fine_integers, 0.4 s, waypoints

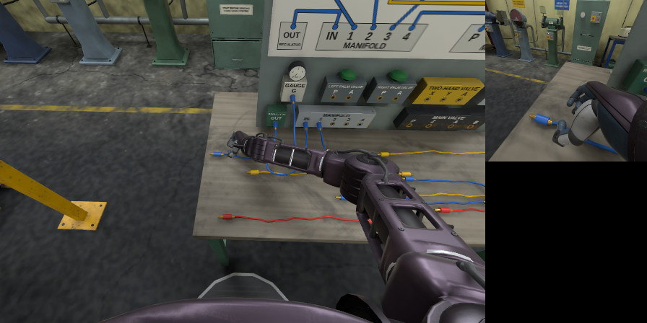R 582 62 846, 5 58 -81, 100 -7 1, 17, tips 14 19 90, 14 61 91, 6 37 63, -8 34 56, -18 33 51. Base. Head 2 56. Camera 123 0 1447, 56 2 -83, 3 -100 0
58217,6159,84593,-19341,-18192,-6355,1739,1410,1866,9007,1413,6070,9121,555,3660,6253,-845,3372,5563,-1824,3284,5072,0,0,0,273,9780

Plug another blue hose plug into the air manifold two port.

58302,10237,80085,-19377,-18287,-6379,1858,1415,1786,9012,1415,6065,9125,556,3661,6263,-849,3427,5529,-1812,3283,5059,7,-5,-1,273,9777
